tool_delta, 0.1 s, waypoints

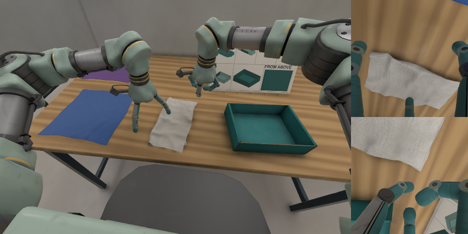R 104 389 470, 0 99 11, 39 -10 91, 9, tips 0 0 146, 16 9 108, -17 10 109. L -110 400 367, 0 100 -1, -61 1 79, 142, tips 0 82 146, 71 -41 147, -72 -41 146. Base. Head 9 49. Camera 1278, 0 75 66, 100 0 0

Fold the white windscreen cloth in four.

R500501500500501499501t500500500i500500501m500500500 L478547499495505518500t500500500i500500500m500500500 B500500500 E501500
